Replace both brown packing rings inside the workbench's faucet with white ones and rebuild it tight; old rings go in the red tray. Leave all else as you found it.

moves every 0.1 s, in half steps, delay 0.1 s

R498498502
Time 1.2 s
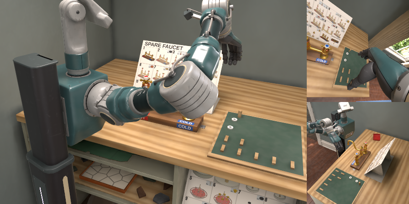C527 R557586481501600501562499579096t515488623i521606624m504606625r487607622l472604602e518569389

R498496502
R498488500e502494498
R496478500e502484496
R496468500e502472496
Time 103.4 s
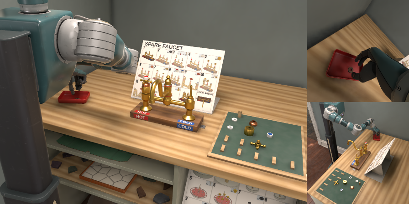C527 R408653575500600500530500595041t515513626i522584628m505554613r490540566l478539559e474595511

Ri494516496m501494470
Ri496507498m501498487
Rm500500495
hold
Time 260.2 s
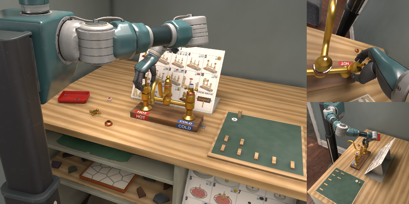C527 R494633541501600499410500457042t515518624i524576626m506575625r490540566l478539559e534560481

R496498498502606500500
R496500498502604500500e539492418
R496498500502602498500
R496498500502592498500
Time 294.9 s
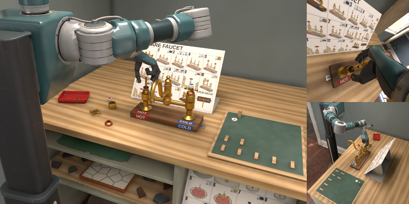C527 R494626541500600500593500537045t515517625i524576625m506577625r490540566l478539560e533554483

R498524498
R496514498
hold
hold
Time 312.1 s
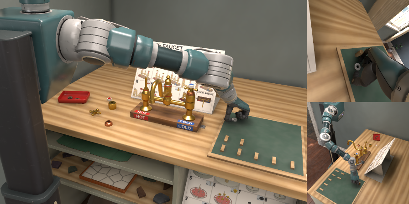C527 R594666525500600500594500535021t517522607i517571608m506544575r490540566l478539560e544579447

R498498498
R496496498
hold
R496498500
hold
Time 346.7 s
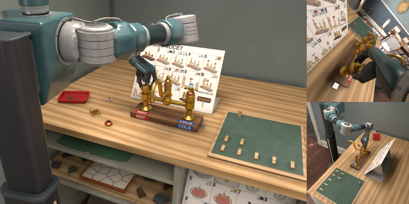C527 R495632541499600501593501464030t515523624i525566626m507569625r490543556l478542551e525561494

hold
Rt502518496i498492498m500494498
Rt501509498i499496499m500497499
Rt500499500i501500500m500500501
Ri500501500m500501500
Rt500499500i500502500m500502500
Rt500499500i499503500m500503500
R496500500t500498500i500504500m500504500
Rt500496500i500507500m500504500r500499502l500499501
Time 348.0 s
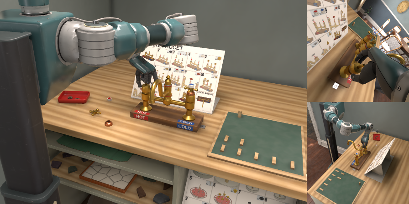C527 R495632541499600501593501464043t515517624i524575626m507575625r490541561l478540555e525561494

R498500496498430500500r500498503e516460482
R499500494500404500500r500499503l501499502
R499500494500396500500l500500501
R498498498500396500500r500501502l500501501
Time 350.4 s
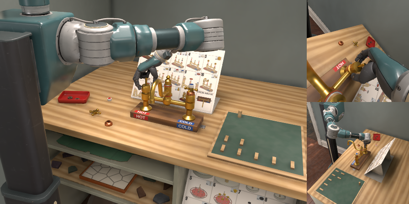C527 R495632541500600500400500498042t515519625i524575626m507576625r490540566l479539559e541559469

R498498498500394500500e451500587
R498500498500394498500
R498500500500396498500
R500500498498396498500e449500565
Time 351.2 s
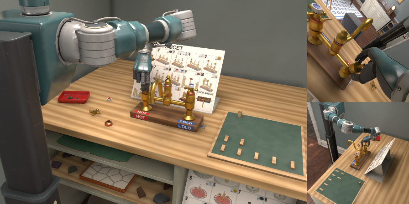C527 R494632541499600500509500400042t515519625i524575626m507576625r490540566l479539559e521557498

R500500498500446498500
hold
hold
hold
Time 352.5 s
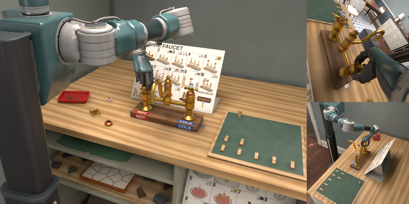C527 R495633541500600500532500405032t515522624i524567625m507569625r490540565l478539559e520556499

R498498498500550500500m499492498r500500497l501501497
R498498496500586498500t501517496m500492497r500500497l501500498e515512488
R498498496500602498500l500500498
R496498498502604500500t502517496r500500497l500500498e534510465
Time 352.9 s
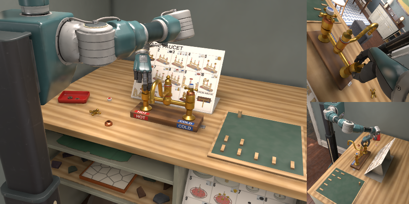C527 R495632541500600500490500401030t514523624i524567625m506570625r490540561l479540555e523559496

R496498498502604500500
R496498498500604500500r500501497l500501498e544506446
R496500498500606500500
R498500498502606498500e550498425
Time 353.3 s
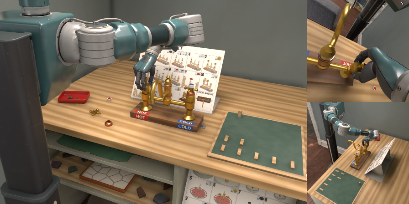C527 R495632541500600499423500436030t514524624i524567625m506570625r490541558l479540553e532560484

R498500498502604498500r499501499l500501499
R498500500502604500500e543492416
R498500500502606500500
R500500498502602498500t503516496i498491498r500501499l500501499
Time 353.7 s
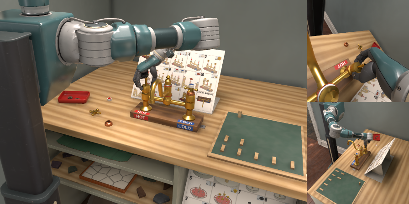C527 R494632541500600499400500507030t514524624i524568625m506570625r490542557l478541552e541558467

R500500498502590498500
R500500498502580498500
R500500498500574498500e507466469
R500500498500566498500
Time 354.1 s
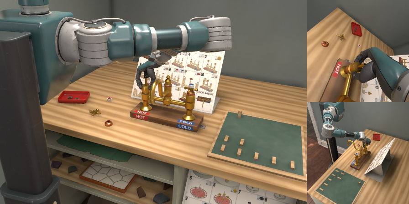C527 R494632541500600499425501566030t515524624i524568626m506570625r490542556l478542551e544554457

R500500498500558498500e504490482
R498500496502556498500e506520477
R498502496500560498500
R498500496500566498500e505540490
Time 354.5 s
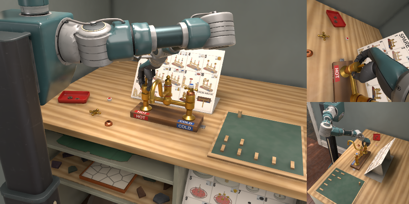C527 R494632541499600500460500592030t516524624i524568626m506570625r490542556l478542551e545555454

R498500498500570498500
R500500498500580498500
R500500498500590496500
R500500498500600496500
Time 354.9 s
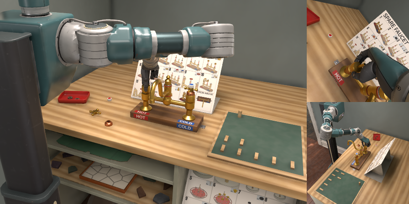C527 R494633541499600500514501599030t516524624i524569626m506570625r490542556l478542551e544561458

R500500498498604496500e471518585
R500500498498604498500
R500500496500604498500t499516496r500501499e457518588
R498498496500604498500
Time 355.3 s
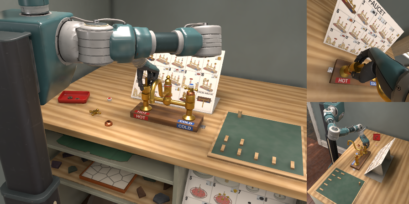C527 R494633541499600500578501562030t517523624i524568626m506569625r490542556l478542551e537566476

R498498496498604498500e452508577
R498500496496604498500e450478575
R498498496498604498500e448454571
R498498496498578498500e465460545
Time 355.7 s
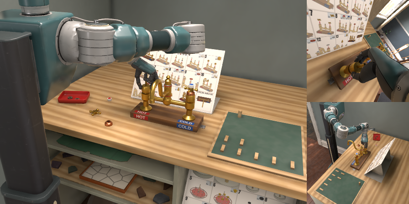C527 R494633541499600500600501490030t516523624i524568626m506569625r490543556l478542551e526562492

R498498496500536500500
R498498496500508500500
Rt499517496m500493498
R496498498500500500500
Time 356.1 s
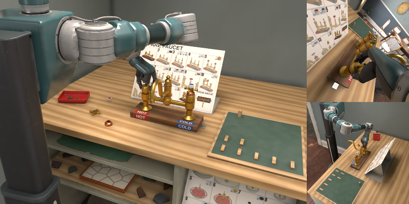C527 R495633541500600500594500465030t516523624i524567625m506569625r490543556l478542551e524560494

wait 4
Rt499510498i499495499m500496499
Rt500501500i500499500m500499500
Rt500499500i500501500m500501500
Rt500499500i500502500m500502500
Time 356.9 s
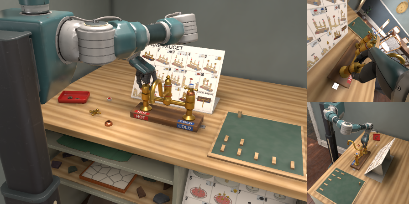C527 R495633541500600500593500464033t516521625i524568626m507570625r490543556l478542551e524560494

Rt500499500i500502500m500502500
Rt499498500i500503500m500503500
R498500500t499496500i500506500m500504500r500499502l500499501
Rt499497500r500498506l501497503
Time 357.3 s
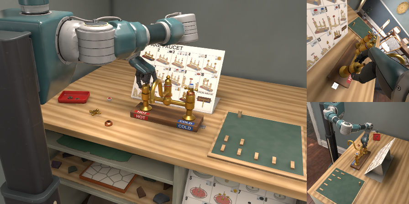C527 R495633541500600500594500465039t515519625i524572626m507573625r490543556l478542551e524560494

Rt500499500r500499504l501498506
Rt500501500r500499507l500499504
R498498498500480500500l500500502
R498498498500440500500r500499505l500500502
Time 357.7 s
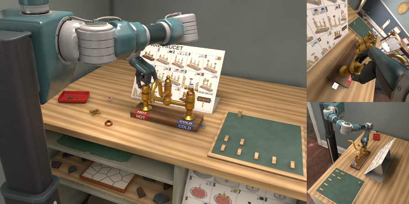C527 R495633541500600500595500470042t515518625i524575626m507575625r490541564l478540556e525560494

R498498496500408500500r500500502e532476463
R498498496500398500500r500500501
R496498498500396500500l500500502e542472440
R496500498500396500500
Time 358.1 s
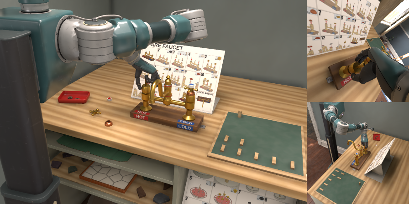C527 R495633541500600500595500531042t515518625i524576626m507575625r490540566l478540558e530556487

R496500498500396502500
R498500498500396502500e546488406
R498498498502396502500l501499501
R496498500502396502500
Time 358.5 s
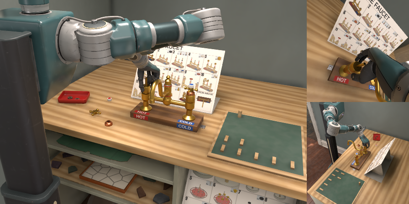C527 R495633540500600499538501593042t515518625i524576626m507575625r490540566l478539559e542552466

R498500498500404502500e519486436
R500498500500420502500e505470468
R498498502502434502500
R498498500502440502500e494458501
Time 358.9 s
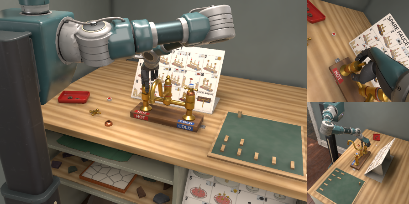C527 R494633540501600499477501597042t515518625i524576626m507575625r490540566l479539560e544547458

R500498498500446502500e491462511
R500496500500454500500e495486508
R498500500500456500500e504526498
R496500500500454500500e511548487
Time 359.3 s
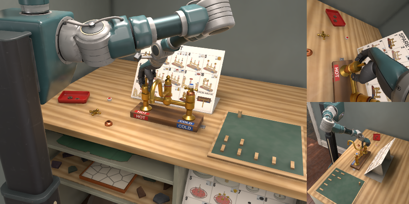C527 R495633541501600499444501583042t515518625i524576626m507575625r490540566l479539560e543544459

R496498498500448502500e509556493
R494498497500436502500e506566501
R494498497502424502500
R496500498502412502500
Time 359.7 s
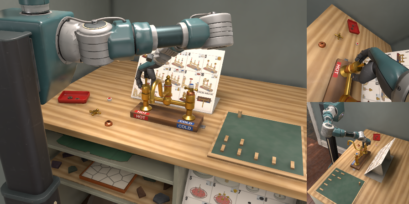C527 R495633541500600499417501556042t515518625i524576626m507575625r490540566l479539560e544554459

R496498500500402500500
R496498500500396500500
R498500500500396500500e461510584
R498500500500396500500
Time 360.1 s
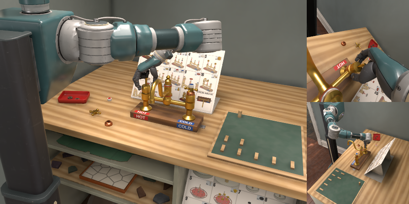C527 R495633541500600500402500479042t515518625i524576626m507575625r490540566l479539560e538561475

R498498500500394500500
R498498498500394498500e447498579
R500498498500396498500e449482569
R500498500500396496500
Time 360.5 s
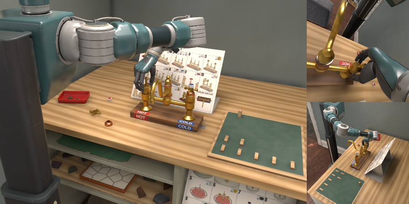C527 R494633541498600501445499417042t515518625i524576626m507575625r490540566l479539560e528560491

R500498500500394496500e455484550
R500498498500394498500
R500498498500396498500
R500498500500426496500e482486516
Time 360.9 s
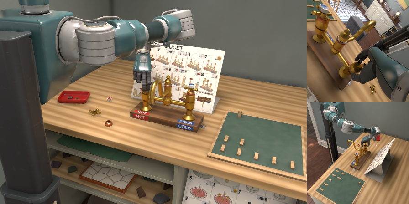C527 R494633540498600500518500402042t515518625i524576626m507575625r490540566l479539560e521557498

R500498500500466496500
hold
hold
Rt500502500i500498500m500499500
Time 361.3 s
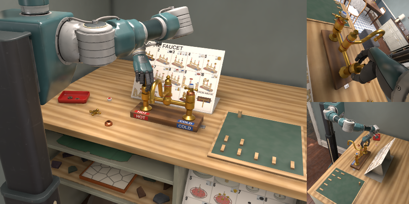C527 R495633540500600500533500406042t515518625i524576626m507575625r490540566l479539560e520556499

Rt500506500i500494500m500495500
Ri500494500
Rt500501500i500493500m500495500
Ri500493500m500495500
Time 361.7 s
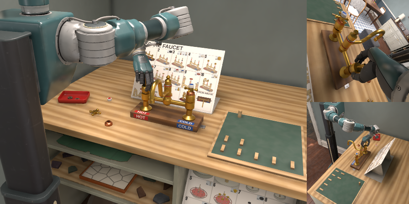C527 R495633541500600500533500406034t515521625i524570626m507571625r490540566l479539560e520556499

Ri500493500m500495500
Rt500508499i499497499m500499499l500500499
Rt501515497i499496498m499497498r500500498l500500498
R496500500500502500500t502522495i499493497m499495497r500500497l501500497
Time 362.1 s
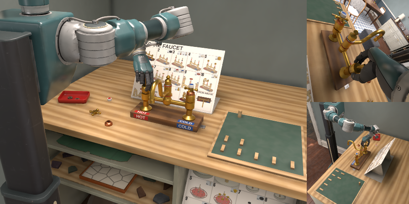C527 R495633541500600500533500406032t515521625i524567626m506569625r490540565l479539559e520556499

R496500498500530500500m500493497r500500497
R496498498502572500500i499490498m500492498r500500497l501501497e513514489
R496498498502598500500t501518496r500500497
R496500498500604500500r500500497l500500498
